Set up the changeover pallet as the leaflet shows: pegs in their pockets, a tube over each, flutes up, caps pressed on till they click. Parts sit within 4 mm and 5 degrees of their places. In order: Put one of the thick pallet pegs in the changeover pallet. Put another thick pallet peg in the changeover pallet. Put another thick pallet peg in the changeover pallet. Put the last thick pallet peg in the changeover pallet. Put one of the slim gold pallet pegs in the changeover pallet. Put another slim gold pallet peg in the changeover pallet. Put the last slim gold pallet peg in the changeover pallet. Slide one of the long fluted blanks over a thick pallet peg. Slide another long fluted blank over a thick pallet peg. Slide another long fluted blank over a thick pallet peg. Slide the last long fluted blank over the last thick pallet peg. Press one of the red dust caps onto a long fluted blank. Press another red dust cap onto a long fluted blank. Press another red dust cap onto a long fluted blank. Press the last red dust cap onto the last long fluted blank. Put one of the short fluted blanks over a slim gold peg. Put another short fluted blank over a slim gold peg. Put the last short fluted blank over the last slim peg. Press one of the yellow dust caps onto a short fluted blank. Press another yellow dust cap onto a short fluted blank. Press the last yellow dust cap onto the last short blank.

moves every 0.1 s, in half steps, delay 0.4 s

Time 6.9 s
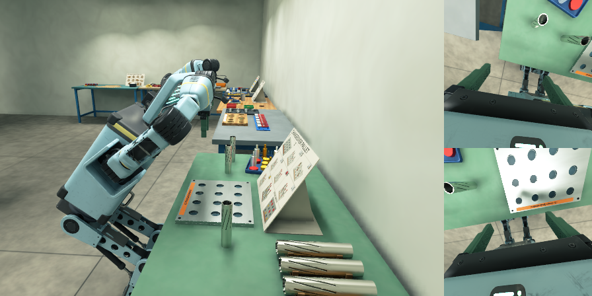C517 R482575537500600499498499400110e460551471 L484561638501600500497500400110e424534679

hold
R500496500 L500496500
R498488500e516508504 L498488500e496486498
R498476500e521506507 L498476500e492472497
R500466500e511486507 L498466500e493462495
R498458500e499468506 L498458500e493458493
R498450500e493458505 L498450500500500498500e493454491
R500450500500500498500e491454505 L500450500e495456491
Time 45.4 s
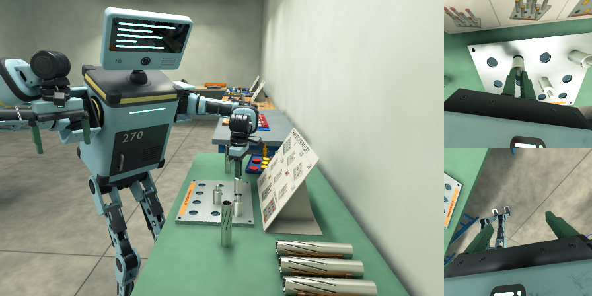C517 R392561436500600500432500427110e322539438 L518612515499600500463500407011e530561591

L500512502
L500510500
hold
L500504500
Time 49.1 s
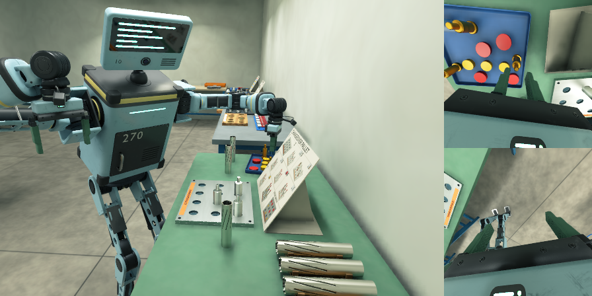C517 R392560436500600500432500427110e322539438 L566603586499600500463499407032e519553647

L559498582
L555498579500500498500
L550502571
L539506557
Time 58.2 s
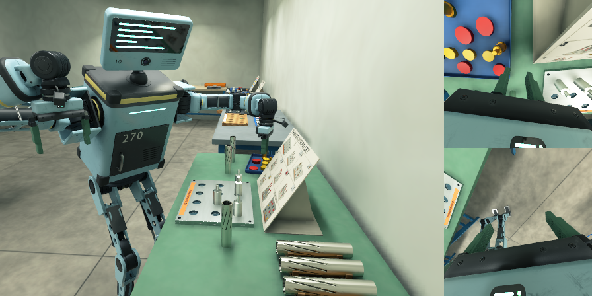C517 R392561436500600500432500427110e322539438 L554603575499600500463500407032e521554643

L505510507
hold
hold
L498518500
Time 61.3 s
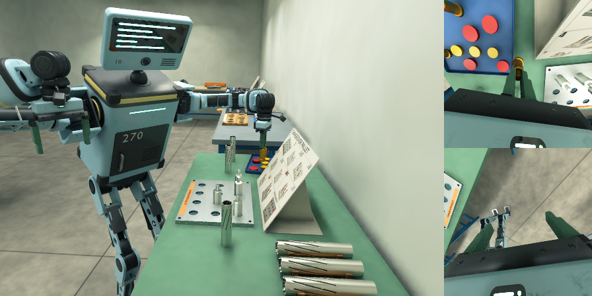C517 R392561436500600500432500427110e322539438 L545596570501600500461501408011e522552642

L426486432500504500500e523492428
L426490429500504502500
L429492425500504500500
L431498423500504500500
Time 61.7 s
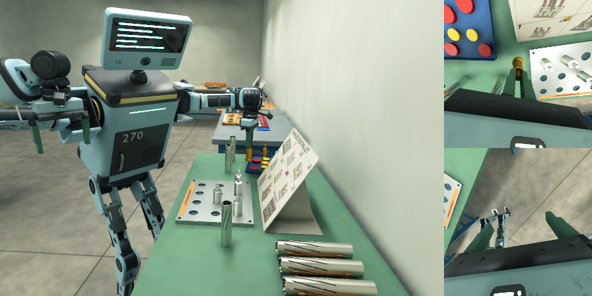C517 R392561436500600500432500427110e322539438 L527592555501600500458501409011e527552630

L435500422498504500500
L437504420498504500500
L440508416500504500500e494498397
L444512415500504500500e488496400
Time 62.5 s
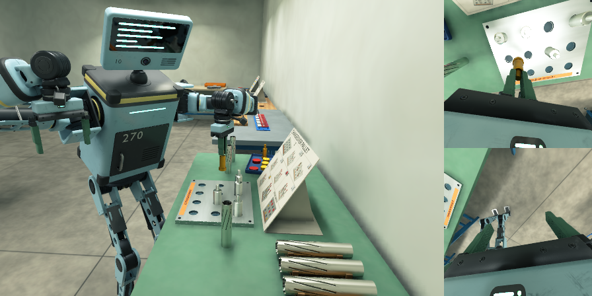C517 R392561436500600500432500427110e322539438 L498592520500600501453501412011e530551588

L457524410
L456528412498504500500e453506420
L458534416498504500500e450508427
L465540427498504500500e453514440
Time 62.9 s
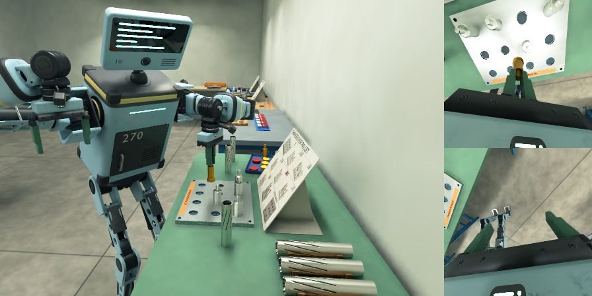C517 R392561436500600500432500427110e322539438 L487596500500600501451501413011e523553567

L473546444
L484542466498502500500
L496532485
L500516496
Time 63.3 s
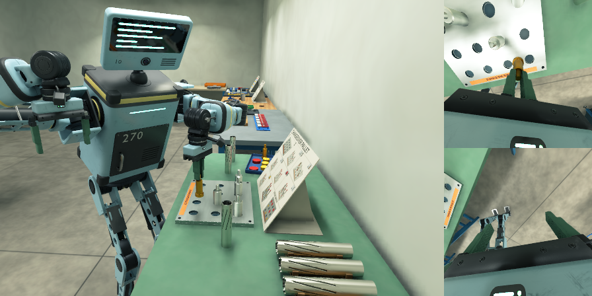C517 R392561436500600500432500427110e322539438 L477605480500600501448501415011e512556550

hold
hold
L500508500500500504500
L500514500
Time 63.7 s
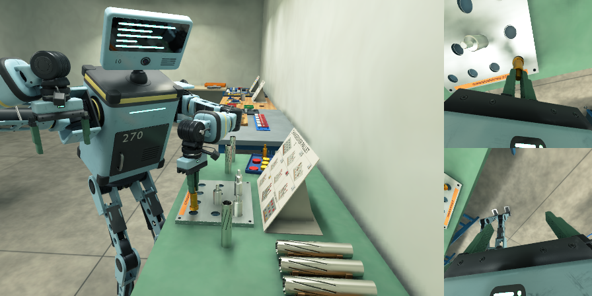C517 R392561436500600500432500427110e322539438 L476611477500600500448500415011e508559546

L500516502502500504500
L500514502
L500512500500500500500
L500512500
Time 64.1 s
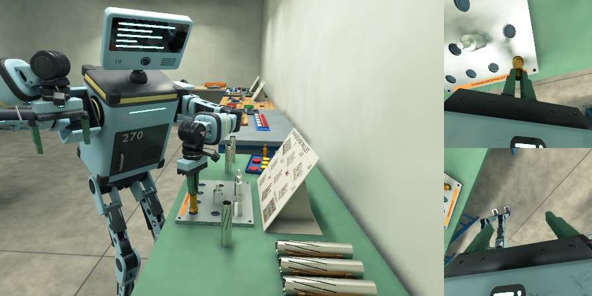C517 R392561436500600500432500427110e322539438 L476613477498600500448499415011e508561547

L500512500
L500508500
L500504500
hold
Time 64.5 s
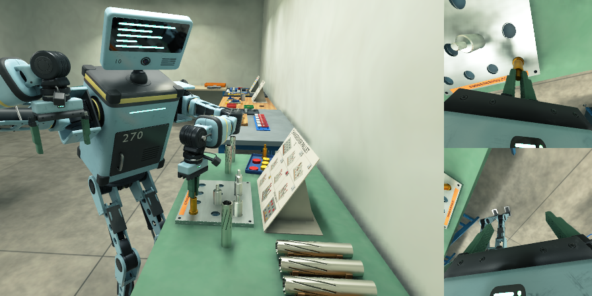C517 R392561436500600500432500427110e322539438 L476616477498600501448499415011e508562547

hold
L500500500
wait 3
L500500500500500500513
hold
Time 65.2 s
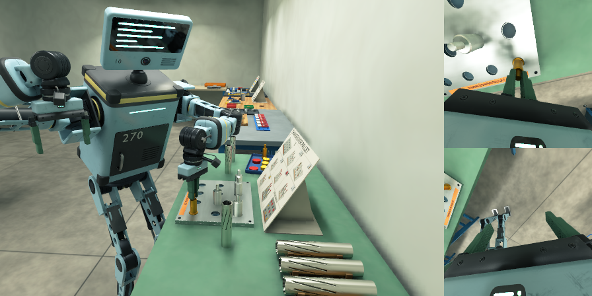C517 R392561436500600500432500427110e322539438 L476617477498600500448499415011e508563547

hold
hold
L500490500
L500468500
L511450509500500500508
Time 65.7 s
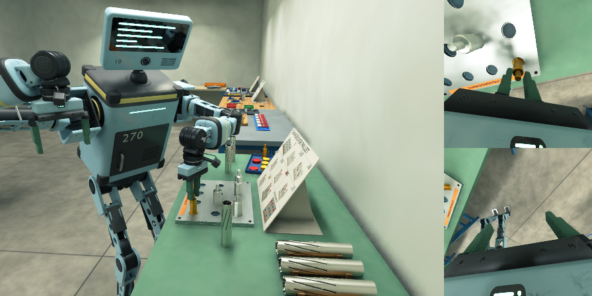C517 R392561436500600500432500427110e322539438 L476617477498600500448499415024e508563547

L532450538500498500500
L553464563
L565482576500498500500e557490577
L567494581500496500500
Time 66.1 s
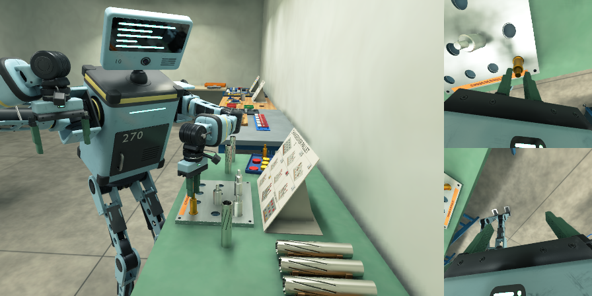C517 R392561436500600500432500427110e322539438 L476610478498600500448499415032e509560548

L567498581
L567500581502498500500
L569500581502496500500
L569498579e527494592
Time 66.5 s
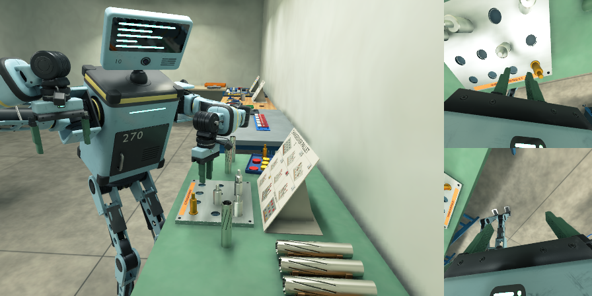C517 R392561436500600500432500427110e322539438 L490605494498600499450499414032e521558564

L569498581502498500500e523488595
L567498581502496500500
L567498581
L569498579500496500500
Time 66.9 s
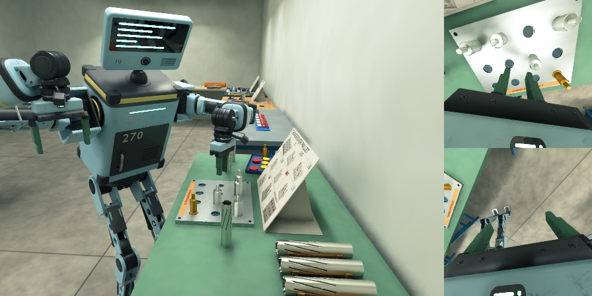C517 R392560436500600500432501427110e322539438 L507605514499600500451499413032e529558585

L567500579
L567498581500498498500
L569498581502496498500
L569498579502496500500
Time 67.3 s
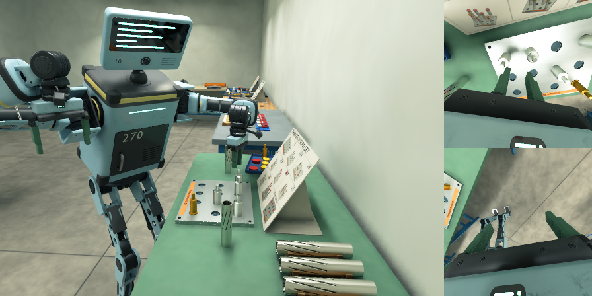C517 R392561436500600500432501427110e322539438 L520604530498600500454499411032e531557606

L567498579e483486570
L569498581500496500500e480486568
L569498581e478490562
L567498581500498498500
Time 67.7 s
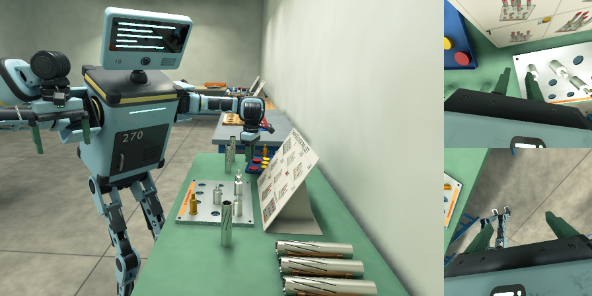C517 R392561436500600500432500427110e322539438 L537604550499600500456500410032e528556624

L567500581502496498500
L569498579
L569498579500498500500
L569498579500496500500
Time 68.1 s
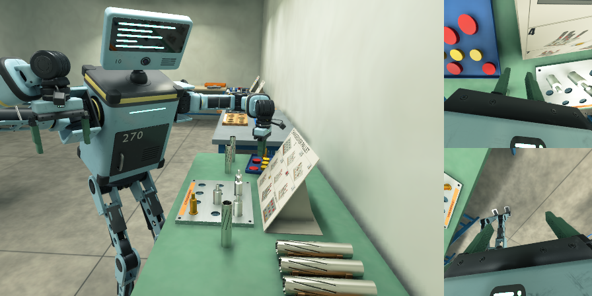C517 R392561436500600500432500427110e322539438 L552603568499600500458500409032e524554638

L569498581
L567498579500498498500
L567498581500496498500
L567498579
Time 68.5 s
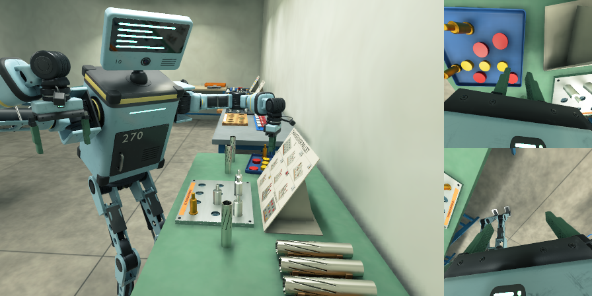C517 R392561436500600500432500427110e322539438 L567603586499600500460500408032e520553646

L560502570502498498500
L548506554502498498500e505494493
L532514536
L518514518500498498500
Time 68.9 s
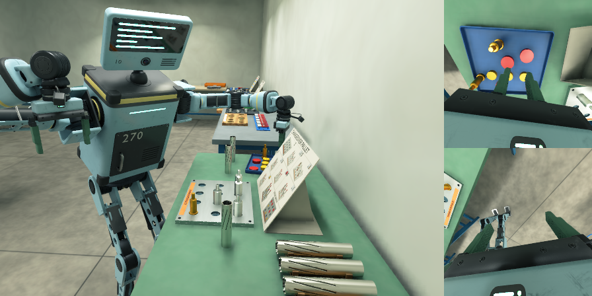C517 R392561436500600500432500427110e322539438 L581603604500600500462500408032e518553648

L505510507
hold
L500500500500500500500
hold
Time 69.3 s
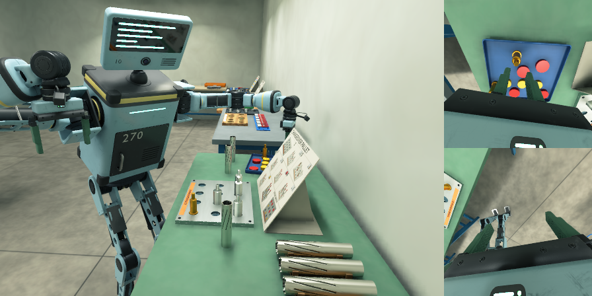C517 R392561436500600500432500427110e322539438 L588605611500600500463500407032e519553646

hold
L504518498
L508534499
L506542501
L502542500
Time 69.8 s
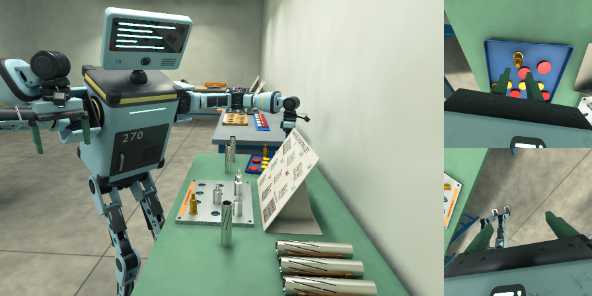C517 R392561436500600500432500427110e322539438 L588606611500600500463500407032e519553646

L500536500
L500524500
L500512500
hold
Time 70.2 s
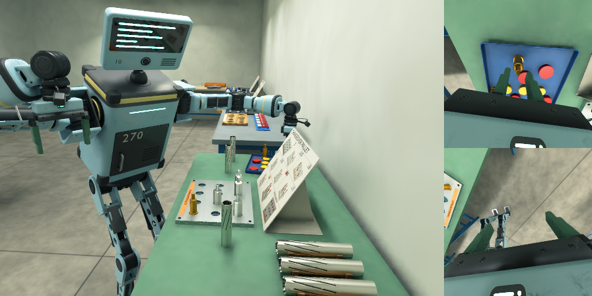C517 R392561436500600500432500427110e322539438 L589614611500600500463500407032e520555645

hold
L500500498500500500468
hold
L500500500
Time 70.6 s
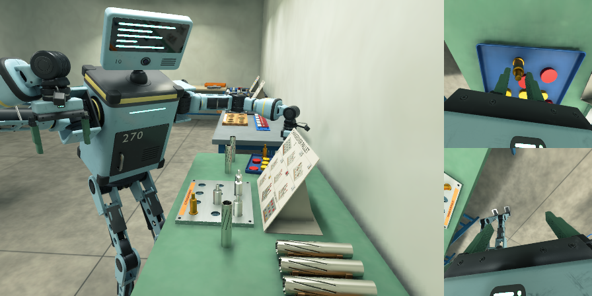C517 R392561436500600500432500427110e322539438 L589617611500600500463500407032e520556645

hold
hold
hold
L498474498
L493448493
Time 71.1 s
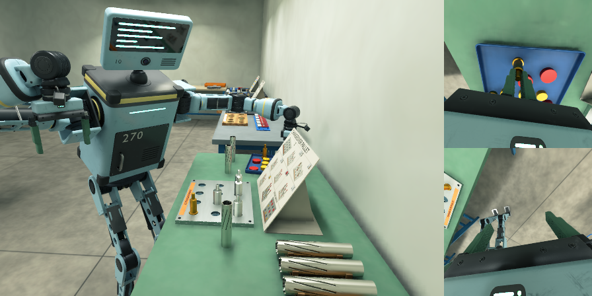C517 R392561436500600500432500427110e322539438 L589617611500600500463500407012e520556645

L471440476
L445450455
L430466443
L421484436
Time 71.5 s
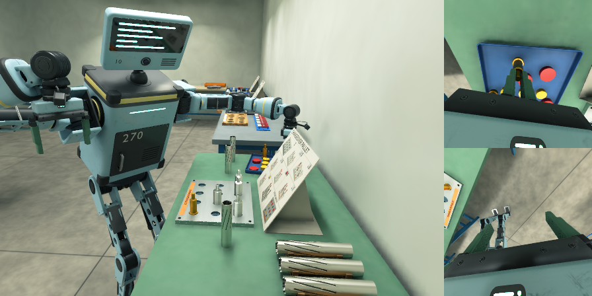C517 R392561436500600500432500427110e322539438 L588612610500600500463500407011e520554645

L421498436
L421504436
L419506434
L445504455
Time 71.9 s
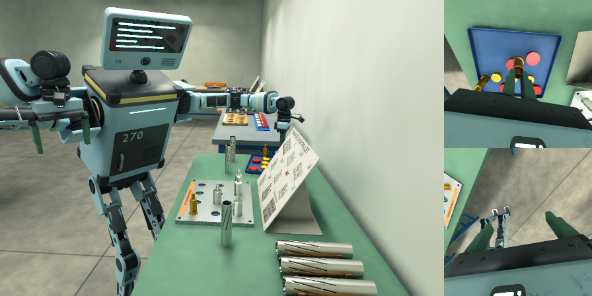C517 R392561436500600500432500427110e322539438 L572604597501600501463501407009e517553650

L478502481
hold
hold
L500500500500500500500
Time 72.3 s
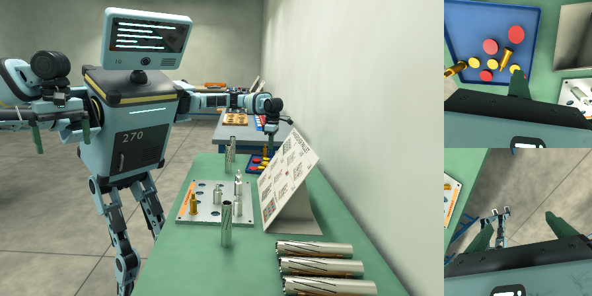C517 R392561436500600500432500427110e322539438 L559605586501600501463501407000e517553650

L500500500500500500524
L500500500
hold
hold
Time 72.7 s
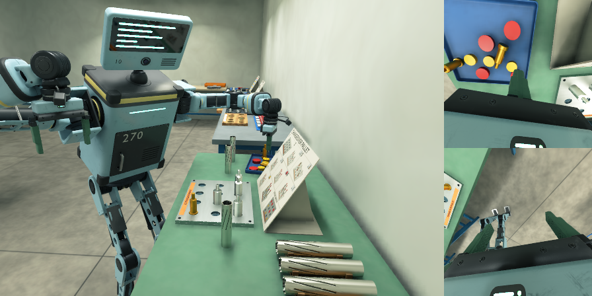C517 R392561436500600500432500427110e322539438 L558605585500600501463501407000e517553650

L500500502500500500507
L504498517500506500500
L508500533500514500500
L512524552500520500500
